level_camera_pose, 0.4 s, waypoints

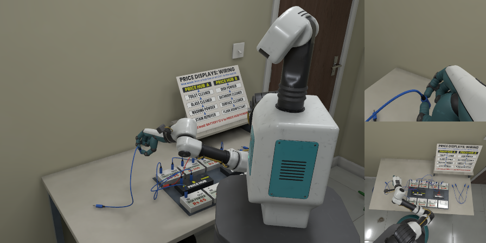R -152 675 1167, -54 84 -8, -59 -31 75, 2, tips 17 35 106, 18 58 107, 7 45 62, -10 43 56, -22 41 51. Base. Camera 899, 1 42 91, 100 -2 0
R462669542446584492441469575002t500500500i500500500m500500500r500500500l500500500 B500500500

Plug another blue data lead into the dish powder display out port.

R475674547437577501467472590001t501508497i502492495l501499501
